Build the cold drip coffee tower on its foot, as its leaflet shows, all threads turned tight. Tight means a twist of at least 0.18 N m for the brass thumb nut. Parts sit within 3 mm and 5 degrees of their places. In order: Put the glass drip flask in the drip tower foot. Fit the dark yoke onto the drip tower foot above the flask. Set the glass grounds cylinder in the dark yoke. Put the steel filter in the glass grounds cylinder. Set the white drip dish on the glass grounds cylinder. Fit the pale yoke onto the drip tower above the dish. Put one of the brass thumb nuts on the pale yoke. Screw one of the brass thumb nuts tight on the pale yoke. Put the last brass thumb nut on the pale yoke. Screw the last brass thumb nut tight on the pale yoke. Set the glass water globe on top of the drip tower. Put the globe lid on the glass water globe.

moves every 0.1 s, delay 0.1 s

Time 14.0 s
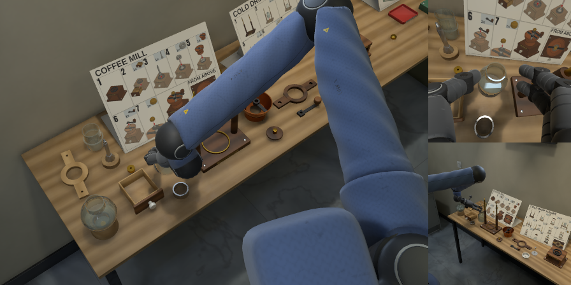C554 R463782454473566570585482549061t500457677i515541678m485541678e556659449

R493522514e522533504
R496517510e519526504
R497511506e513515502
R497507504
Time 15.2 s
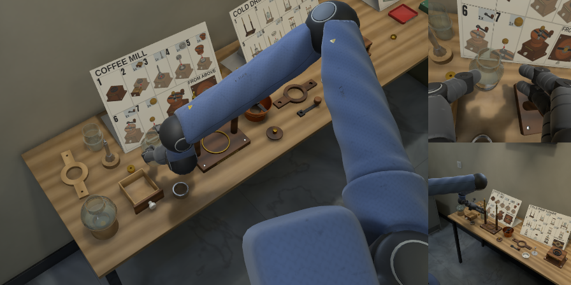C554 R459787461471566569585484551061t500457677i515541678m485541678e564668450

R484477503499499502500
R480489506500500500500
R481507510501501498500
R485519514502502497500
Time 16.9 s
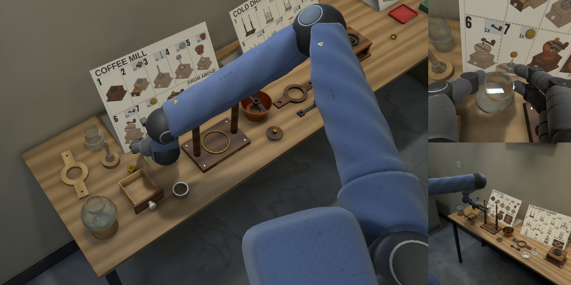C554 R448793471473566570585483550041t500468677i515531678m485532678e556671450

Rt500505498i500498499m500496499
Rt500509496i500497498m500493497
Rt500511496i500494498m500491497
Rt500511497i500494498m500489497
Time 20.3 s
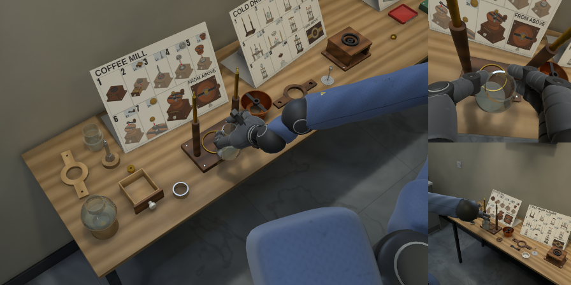C554 R508782469460566564574483565033t500471676i515522676m485532678e646676429

R486501514499501499500
R484501517499500498500
R484502518499500498500i500498499
R484501518499500498500e478495513
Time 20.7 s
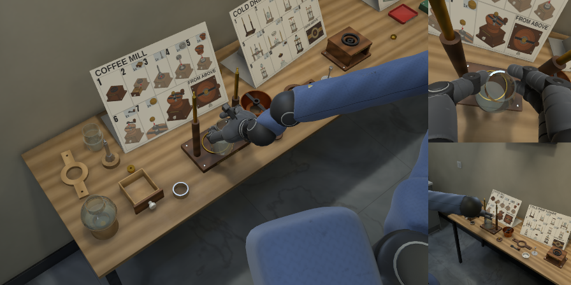C554 R502783475461567563574482565033t500471676i515522676m485532678e639675432

R487502514e481494511
R490502510499500499500e486497507
R495504505
R498505501
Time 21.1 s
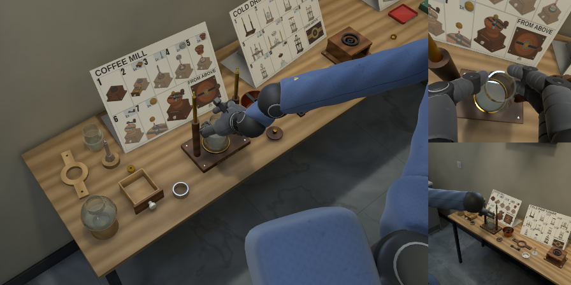C554 R497785481463569562574482565033t500471676i515521675m485532678e631673437

R500506499
R500505498
R500502498
hold
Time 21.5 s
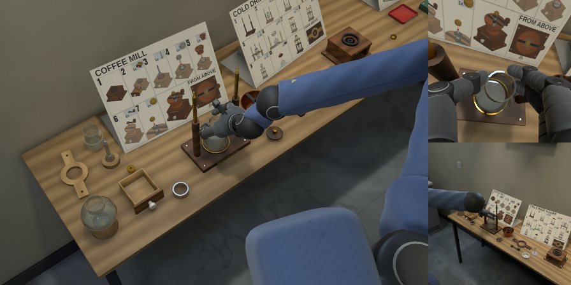C554 R497788481463569562574482565033t500471676i515521675m485532678e630674437

hold
hold
R500499499t500505499i500499500m500493499
Rt500499500i500499500m500499500
Rt500499500i500502500m500501500
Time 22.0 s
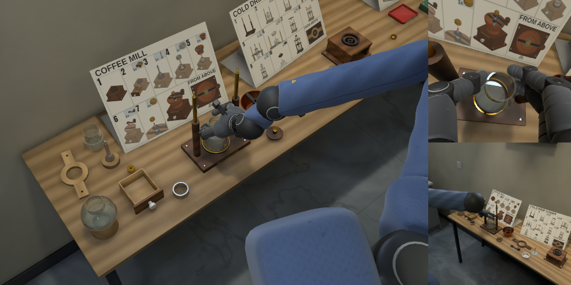C554 R497788481463569562574482565034t500470676i515521675m485532678e630674437

R500498498t500498500i500503500m500503500
R502493494t500497500i500505500m500504500
R504486491t500493500i500512501m500507500
R507479487t500493500i500512502m500505500
R508476484m500502500
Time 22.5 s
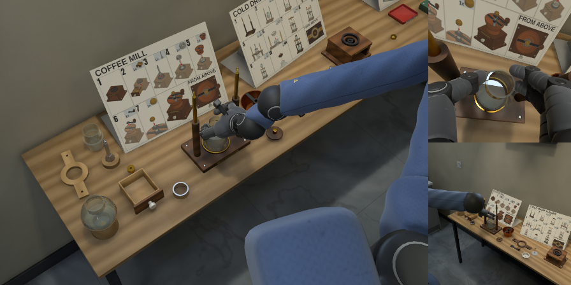C554 R498786480463569562574482565043t500466676i515527676m485537678e632674437

R509475483500501500500i500505501m500499499
R510476485498503502500i500503501m500498500
R515480491495508505500
R522483497492514509500e521494487
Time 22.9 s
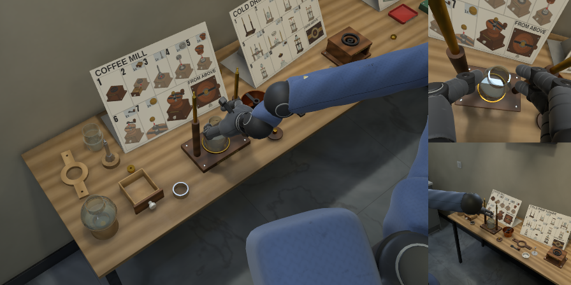C554 R503776473463569562576485563054t500461676i515537678m485538678e640671432

R524486501490517511500e522497486
R523488503490518512500e521499488
R518493503492515509500e515502489
R511495502495510506500
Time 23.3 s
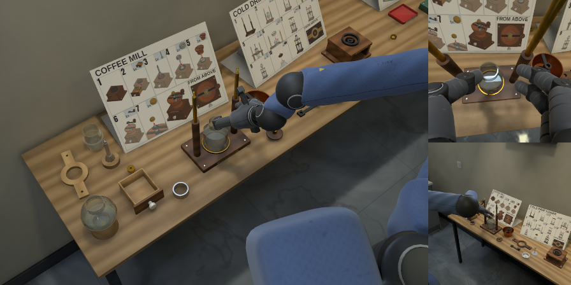C554 R512771474466572560588503547054t500461676i515537678m485537678e647670428

R505497501
R501498499499502500500
hold
hold
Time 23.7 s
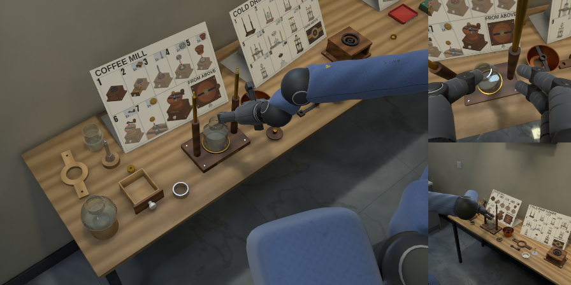C554 R515771475467573560592510538054t500461676i515537678m485537678e649670427

Rt500500501i500501500m500501500
Rt500492503i500508502m500508502
Rt500477505i500525504m500525504
Rt500459503i500536503m500536503
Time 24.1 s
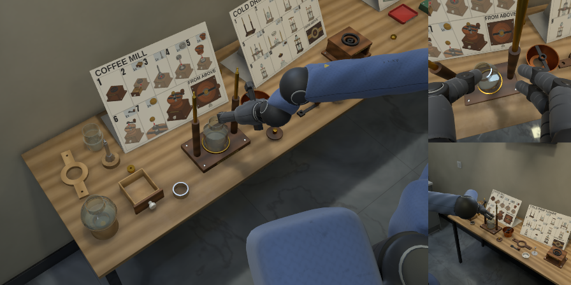C554 R515770475468573560592510538063t500457678i515542679m485542680e648670427

Rt500457498i500543498m500543498
Rt500472496i500530496m500530496
Rt500485495i500517496m500517496
Rt500493497
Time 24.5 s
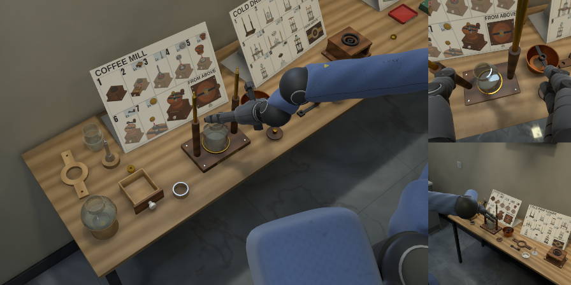C554 R515770475468573560592510538152t500412678i515587679m485587679e648670427

hold
R501499499t500504500i500497500m500497500
R505500499499503502500t500513501i500489500m500489500
R511500499497506504500t500513501i500489500m500489500
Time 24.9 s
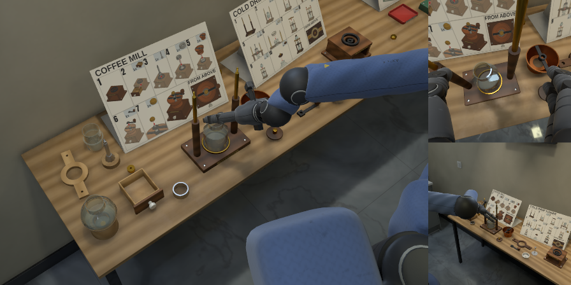C554 R515771475468573560592510538152t500410677i515588679m485588679e648670427

R519501498494512508500t500510499i500490499m500490499
R526503499492517511500t500507499i500490499m500490499
R530505501491523514500t500506499i500489499m500490499
R531505503490527516500t500506500i500488500m500489500
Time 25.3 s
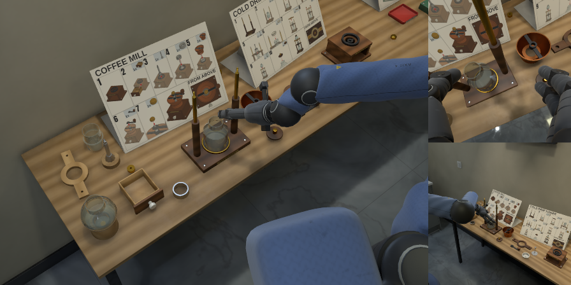C554 R524772475470575559595524518126t500424677i515572678m485572678e655672422

R530505504491530517500t500507500i500488500m500488500
R528505506492531517500t500507500i500487500m500487500
R525504509494532517500t500508500i500488500m500488500e507501494
R523504512496532518500t500508500i500488500m500488500e504500495
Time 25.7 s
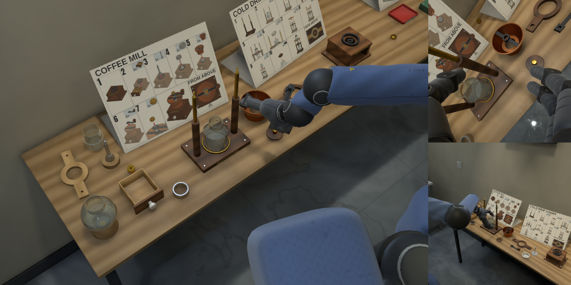C554 R537775478477576561584547473103t500432677i515557678m485558678e661675417

R520504513498531518500t500509500i500488495m500488496
R519504516499532520500t500509500i500488491m500488492
R517501518500532522500t500510500i500487484m500487485
R515503517501530522500t500510500i500488487m500488486
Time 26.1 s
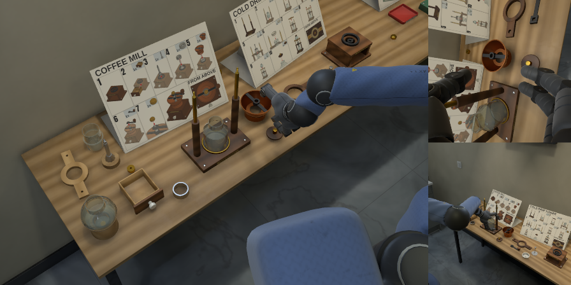C554 R546778486486572568542566438072t500444677i515539668m485540670e663676416

R513503517501529522500t500511494i500489491m500489490
R512503518501528523500t500512489i500490497m500490496
R510502518501527524500t500512484i500494499m500494499
R510502518501527525500t500512487i500496500m500495500
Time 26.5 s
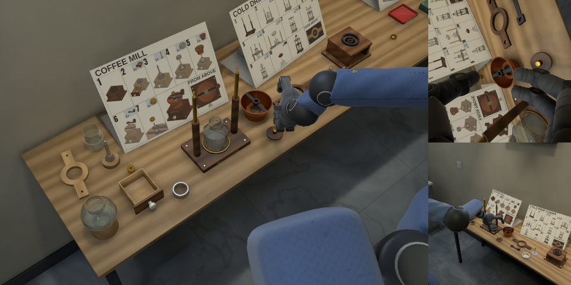C554 R551779493491569572497572431047t500458669i515528660m485528660e663677416

R510502519500527526500t500510492i500498500
R509502519499526527500t500507497e501500499
R509501519497525526500t500505500e500499500
R508501519496525526500t500501502e499499502
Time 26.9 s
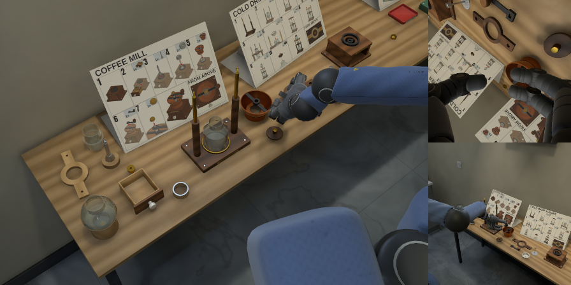C554 R555781502494567574446560441032t500470658i515525660m485525660e663678416

R508502519494525526500t500503501
R508502521493526526500t500503500
R508502521491526525500
R508502520489526524500
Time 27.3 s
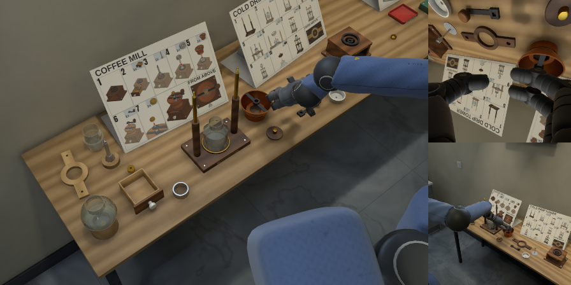C554 R559783511495572570411529464029t500473659i515525660m485525660e662677417

R508502520487526523500
R507502521485527521500
R507503521484528519500e479494516
R507503521483528517500
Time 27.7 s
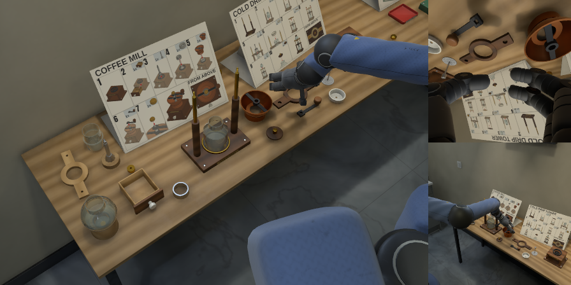C554 R562785520494582557400494499028t500474659i515525660m485525660e658677420

R507504522482529515500
R508505522481529512500
R507506524481530510500
R507508524481530508500
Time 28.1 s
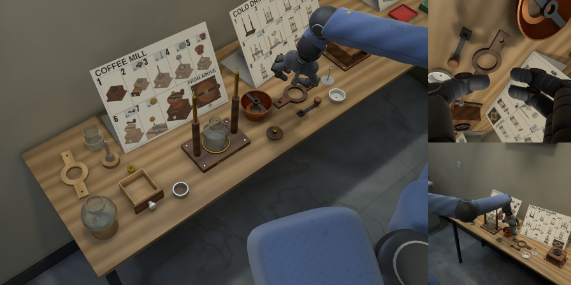C554 R565788529496593535412480544028t500474659i515525660m485525660e648675427

R507510525481530506500e444503530
R507510526482530504500e435501532
R507511525484528501500e428503532
R506510523488524499500e428510526
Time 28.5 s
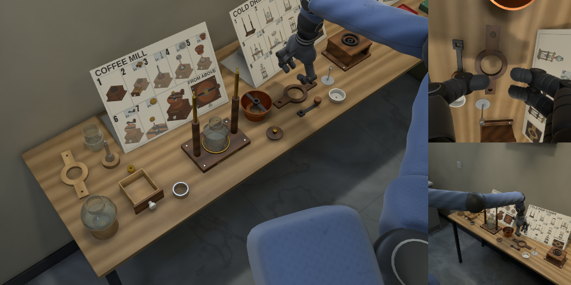C554 R568794540498600507445493583028t500474659i515525660m485525660e620675442

R505506518492517499500
R504504511496511499500
R503503503499505499500
R501499500500502499500
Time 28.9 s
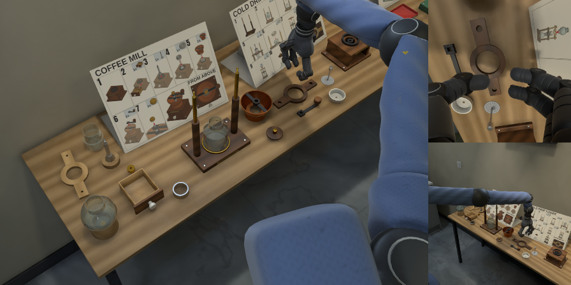C554 R570797546499600499462500592028t500474659i515525660m485525660e605679446

hold
hold
R500504499501499499500
R500511499
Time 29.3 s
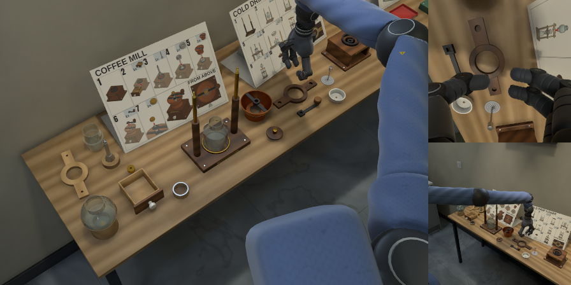C554 R570797546500600499462500592028t500474659i515525660m485525660e604679446

R500522500501498500500
R500530501501498500500
R499534501
R497533502501499500500
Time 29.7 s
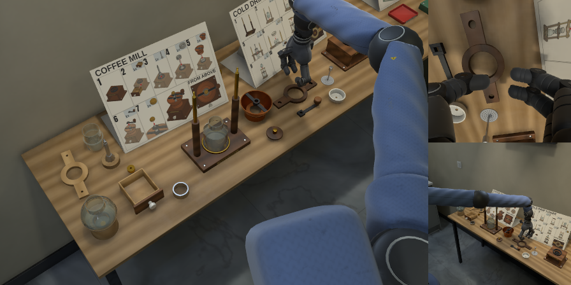C554 R570808547500600500460500591028t500474659i515525660m485525660e601684447

R498527501
R498520500
R499513499
R500509499
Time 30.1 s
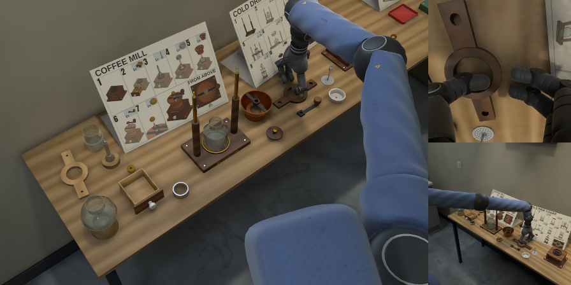C554 R569820549500600500459500591028t500474659i515525660m485525660e594693448

R499503499
hold
hold
Rt500504501i500496501m500496501
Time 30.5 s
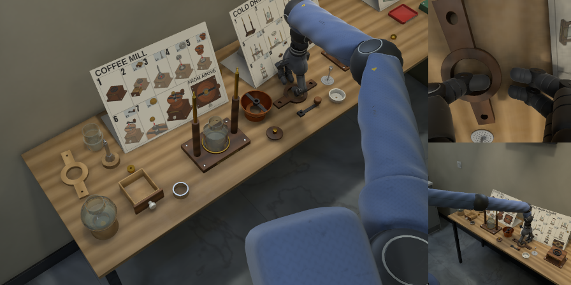C554 R569820549500600501459500591027t500474658i515524659m485524659e593694448

hold
Ri500496501m500496501
Rt500503500i500495500m500495500
Ri500495500m500495500
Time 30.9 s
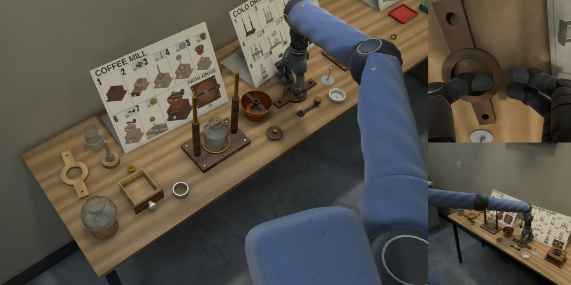C554 R569820549500600501459499591020t500477658i515520660m485520660e592694448

Rt500503500
Rt500503501i500496501m500496501
Rt500503501i500496501m500496501
Rt500503501i500496501m500496501
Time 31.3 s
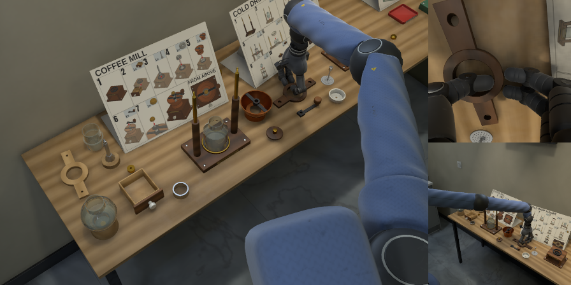C554 R569820549500600501459499591011t500481658i515515660m485515660e593694448

Rt500499501i500496501m500496501
Ri500501500m500495500
Rm500495500
Rt500503499i500498499m500499499
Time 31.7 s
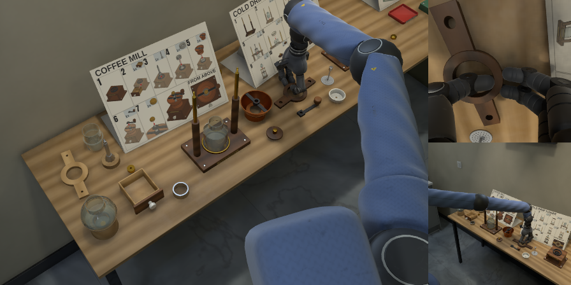C554 R569820549500600501459499591009t500481658i515513660m485511660e593694448

R501502496t500510496i500492497m500495497
Rt500516492i500487494m500490494
Rt500516491i500486493m500487493
Rt500516491i500487494
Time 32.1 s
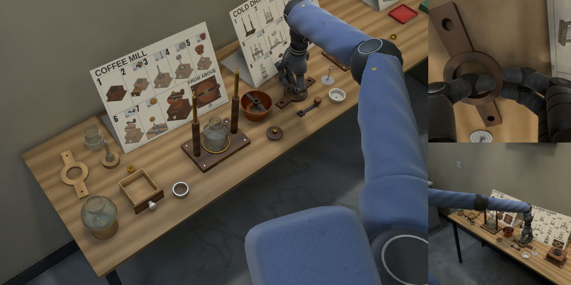C554 R569820549500600501459499591005t500483657i515511658m485511659e593694448

Rt500515492
hold
hold
R501494497
R500484496499499499500e493494501
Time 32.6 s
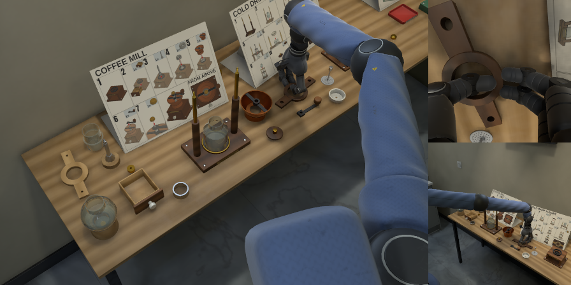C554 R569820549500600501459499591005t500484657i515511659m485511659e593694448

R499470492500493500500e507481502
R496458486500486500500
R496452477500479500500
R493455470499473500500
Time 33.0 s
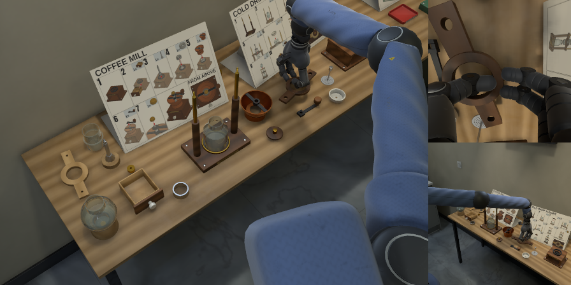C554 R568808546500600501447499585005t500484657i515511659m485511659e601685447

R493458468499470500500
R491461466499468500500
R491465466499467500500e523477491
R491467465499466500500
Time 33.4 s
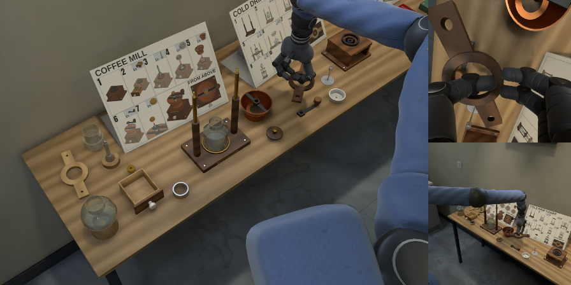C554 R564791531500600502413499549005t500484657i515511659m485511659e620670441

R491469465499466499500
R490470465499465499500
R490472465499465500500
R489474465499465500500e513489493
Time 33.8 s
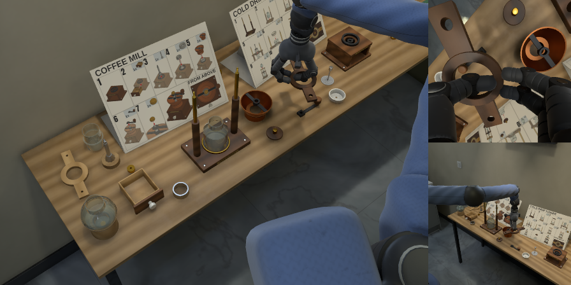C554 R561780519500600502400500508005t500484657i515511659m485511659e628664438

R489475464499465499500e510488494
R487476464499465499500e507488495
R487479463499465500500
R486478463499465500500
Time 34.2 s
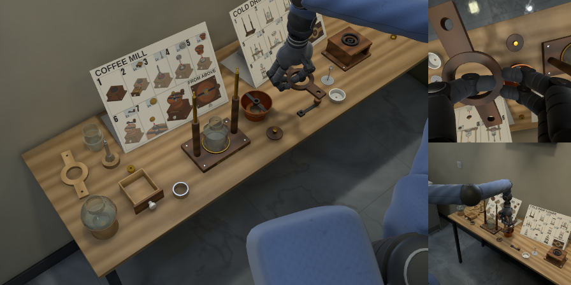C554 R557771505500600502409500459005t500484657i515511659m485511659e635659434

R485479463499466499500
R483478463499466499500
R481479463499466500500e499492499
R478478464499466500500e497490500
